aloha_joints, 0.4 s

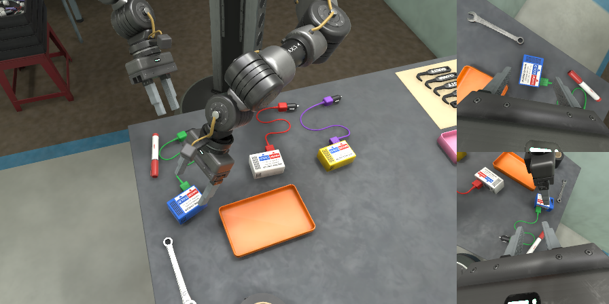R joints 108 0 -116 85 -29 -8 -88, 632 138 159, 45 56 -69, 88 -18 43, 38. L joints 83 28 -70 54 -68 -11 79, 763 265 92, 45 -25 -86, -49 -87 -1, 85. Torso joints 652. Camera 1057 488 764, -51 -23 -83, -41 91 0
[1.446, 0.489, -1.217, 0.936, -1.194, -0.199, 1.380, 0.77, 1.885, -0.007, -2.022, 1.479, -0.500, -0.141, -1.543, 0.34, 0.652]

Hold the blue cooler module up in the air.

[1.440, 0.399, -1.249, 0.757, -1.140, -0.173, 1.313, 0.77, 1.787, -0.009, -1.972, 1.435, -0.430, -0.249, -1.441, 0.34, 0.652]
